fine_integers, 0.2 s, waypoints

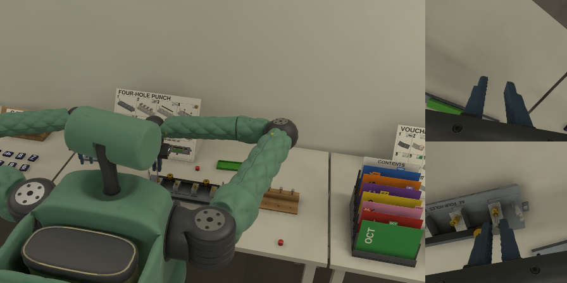R 664 114 137, 0 0 -100, 0 100 0, 12. L 603 394 172, 0 -1 -100, -34 94 -1, 26. Base. Camera -670 -395 1296, 79 16 -59, 21 -98 2
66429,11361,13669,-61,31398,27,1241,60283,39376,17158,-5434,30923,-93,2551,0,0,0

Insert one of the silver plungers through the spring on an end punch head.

66472,11166,13269,65,31424,22,13,60300,39355,17148,-5276,30976,-37,2551,3,-7,-10
